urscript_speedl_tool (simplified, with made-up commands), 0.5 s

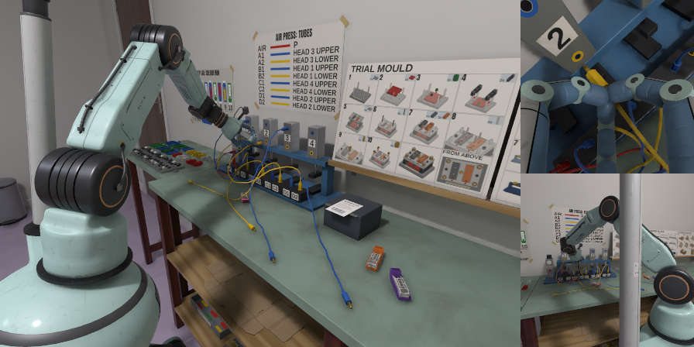R -25 275 1123, 77 62 17, -32 60 -73, 0, tips 0 -7 130, 8 3 133, -8 3 133. Base. Camera 438, -1 34 94, 100 2 0

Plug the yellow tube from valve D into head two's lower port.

speedl(in_tool([0.003, -0.012, 0.013, 0.04, 0.02, 0.02]), a=5)
rq_move(255)
set_thumb([0.000, 0.000, 0.000])
set_index([0.000, 0.000, 0.000])
set_middle([0.000, 0.000, 0.000])
set_base([0.000, 0.000, 0.000])
